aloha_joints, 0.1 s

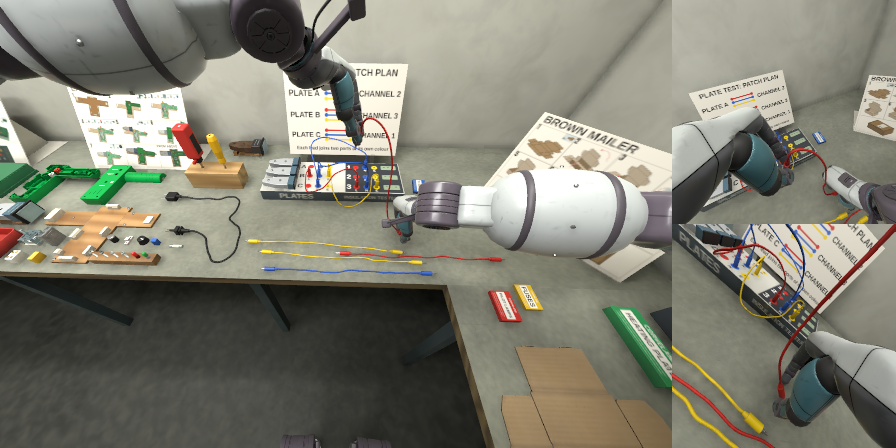R joints 110 55 -103 126 36 -73 77, 639 -179 813, -2 -12 -99, 100 7 -3, 14, tips 22 34 153, 23 82 155, 8 54 93. L joints 133 44 -91 120 74 -62 84, 667 -21 1111, -10 -39 -92, -99 12 6, 0, tips 23 -43 153, 26 -69 155, 9 -56 78. Torso joints 407. Base. Camera 222 3 1353, 63 3 -78, 4 -100 0
[2.313, 0.769, -1.594, 2.099, 1.296, -1.082, 1.473, 0.00, 0.023, -0.043, 0.153, 0.026, -0.069, 0.155, 0.009, -0.056, 0.078, 1.917, 0.959, -1.790, 2.199, 0.631, -1.270, 1.345, 0.12, 0.022, 0.034, 0.153, 0.023, 0.082, 0.155, 0.008, 0.054, 0.093, 0.407, 0.000, 0.000, 0.000]

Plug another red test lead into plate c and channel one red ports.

[2.313, 0.770, -1.594, 2.100, 1.296, -1.082, 1.473, 0.00, 0.026, -0.059, 0.148, 0.027, -0.054, 0.150, 0.009, -0.056, 0.078, 1.917, 0.959, -1.790, 2.199, 0.631, -1.270, 1.346, 0.12, 0.022, 0.034, 0.153, 0.023, 0.082, 0.155, 0.008, 0.054, 0.093, 0.407, 0.000, 0.000, 0.000]
